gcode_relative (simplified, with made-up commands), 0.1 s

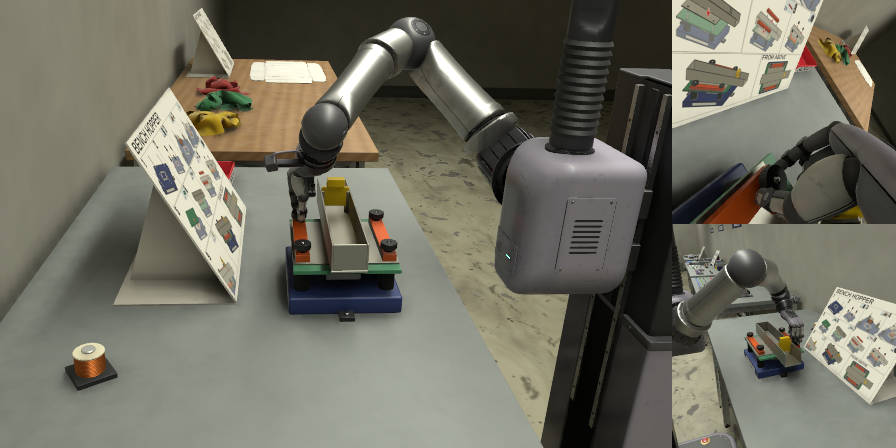R 434 -175 108, 0 0 -100, 21 -98 0, 10, tips 13 24 104, 13 56 105, 5 37 54, -8 34 49. Base. Camera 480 878 522, -10 -92 -38, -100 9 4

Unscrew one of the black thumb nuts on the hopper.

G91 G1 X-0.4 Y0.0 Z0.0 A0.0 B0.1 C12.6 S0.0
M100 (thumb) -0.6 1.9 0.0
M100 (index) 0.0 -2.8 -0.8
